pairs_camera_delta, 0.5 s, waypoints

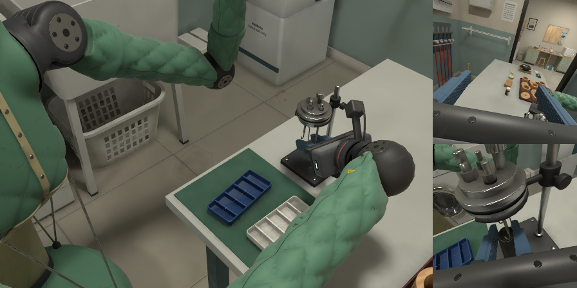R 182 -3 903, -38 -20 90, 90 -32 31, 24. L 202 -408 876, 77 48 -43, -64 54 -55, 110. Camera 698, -2 -73 -68

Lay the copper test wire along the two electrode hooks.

R: position x=+2 y=+2 z=-4 grip=+7 | L: position x=+0 y=+0 z=+0 rotation rx=+0.0 ry=+0.1 rz=-0.1
